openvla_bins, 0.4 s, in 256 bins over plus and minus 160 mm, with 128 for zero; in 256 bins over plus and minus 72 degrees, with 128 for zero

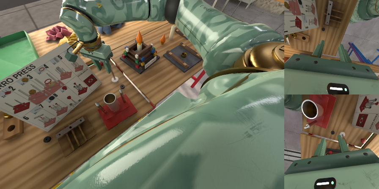R -171 -116 469, 1 47 88, -93 -32 17, 39. L -442 104 238, 0 48 88, 64 68 -37, 47. Base. Head -39 62. Camera 613, 0 -47 -88

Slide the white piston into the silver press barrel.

116 70 173 128 128 128 90 128 128 128 128 128 128 108 128 128 128 128 128
